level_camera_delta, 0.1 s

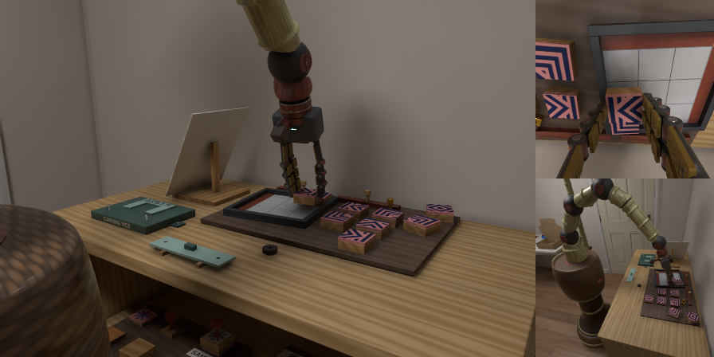R 83 247 926, 15 95 29, -88 0 47, 49. Base. Camera 319, 0 24 97, 100 1 0

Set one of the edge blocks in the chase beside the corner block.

R500505500500500500494 B500500500
